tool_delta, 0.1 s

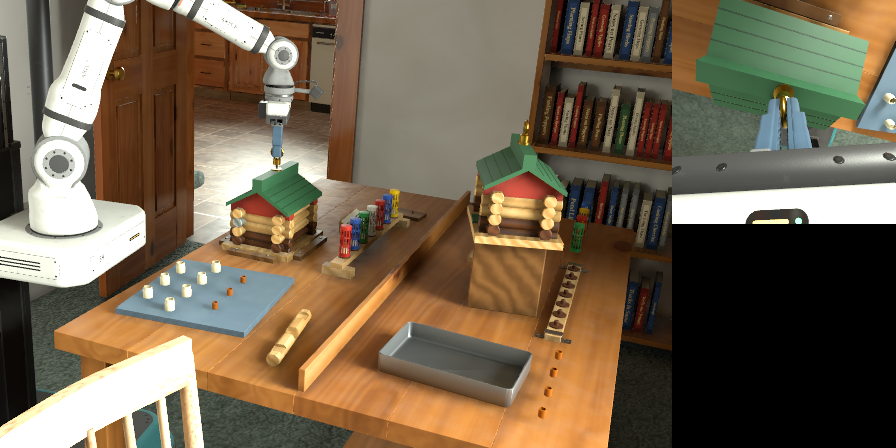R -111 428 1792, 0 100 0, -2 0 -100, 5. Base. Camera 654, 2 32 95, 100 -6 0

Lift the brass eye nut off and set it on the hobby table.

R501500498500500500495 B500500500
